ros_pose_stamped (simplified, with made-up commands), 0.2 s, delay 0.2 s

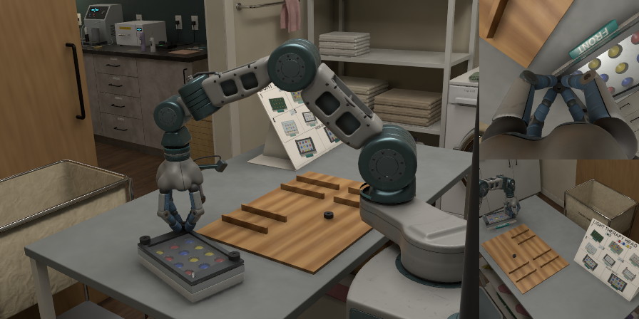R 622 102 72, 0 0 -100, 9 100 0, 18, tips 0 -18 157, 19 0 157, 0 19 157, -19 0 157. Base. Camera -276 959 634, 61 -73 -32, -78 -63 -5
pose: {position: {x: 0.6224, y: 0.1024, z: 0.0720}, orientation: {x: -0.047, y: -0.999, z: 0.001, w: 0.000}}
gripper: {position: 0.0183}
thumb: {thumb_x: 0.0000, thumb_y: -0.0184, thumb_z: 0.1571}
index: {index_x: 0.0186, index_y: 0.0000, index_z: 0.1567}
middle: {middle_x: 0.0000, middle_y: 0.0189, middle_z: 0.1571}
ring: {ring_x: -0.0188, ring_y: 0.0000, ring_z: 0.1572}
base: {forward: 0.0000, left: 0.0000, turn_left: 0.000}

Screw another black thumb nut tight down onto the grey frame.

pose: {position: {x: 0.6230, y: 0.1032, z: 0.0719}, orientation: {x: -0.513, y: -0.858, z: 0.002, w: -0.001}}
gripper: {position: 0.0036}
thumb: {thumb_x: 0.0000, thumb_y: -0.0092, thumb_z: 0.1528}
index: {index_x: 0.0054, index_y: 0.0000, index_z: 0.1499}
middle: {middle_x: 0.0000, middle_y: 0.0043, middle_z: 0.1501}
ring: {ring_x: -0.0041, ring_y: 0.0000, ring_z: 0.1503}
